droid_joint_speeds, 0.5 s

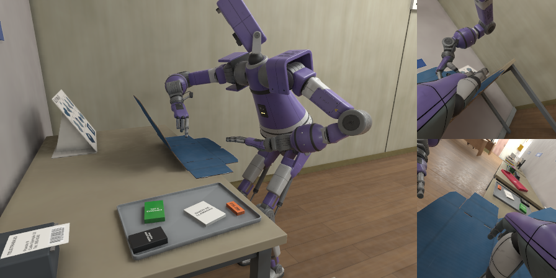R joints 101 64 -80 123 91 -53 -20, 420 -128 892, 0 0 -100, 29 96 0, 58, tips 15 -3 125, 15 97 125, 7 43 74, -10 41 66. L joints 13 65 -62 136 -91 -12 105, 191 31 775, 26 -52 -81, -37 72 -58, 29, tips 56 -104 74, 27 -143 97, 5 -153 102, -18 -145 97. Torso joints 387. Base. Camera 1020 979 1230, -53 -80 -29, -83 56 -1

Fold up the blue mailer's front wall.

[-0.24, -0.12, -0.15, -0.17, -0.25, 0.26, -0.06, 0.40, 0.000, 0.000, 0.000, 0.000, 0.000, 0.000, 0.000, 0.000, 0.000, 0.000, 0.000, 0.000, 0.34, -0.32, -0.26, -0.49, -0.56, 0.00, 0.61, 0.70, 0.000, 0.000, 0.000, 0.000, 0.000, 0.000, 0.000, 0.000, 0.000, 0.000, 0.000, 0.000, -0.001, 0.000, 0.000, 0.000]
